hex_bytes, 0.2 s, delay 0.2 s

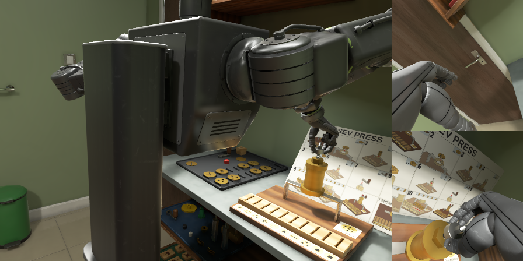R 402 236 785, -1 100 0, 99 1 12, 21, tips 12 21 104, 20 54 105, 5 55 105, -9 35 47, -18 35 43. L -184 64 1204, 16 94 30, -44 34 -83, 81, tips 13 10 103, 18 -89 104, 3 -90 105, -11 -90 102, -24 -88 86. Base. Camera 1304, 1 24 97, 100 -6 0

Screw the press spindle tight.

7FF80B7F680981381FEC08008008008008008008008008008008008008008008008088017FC800800800000800800800800800800800800800800800800800800800800800800
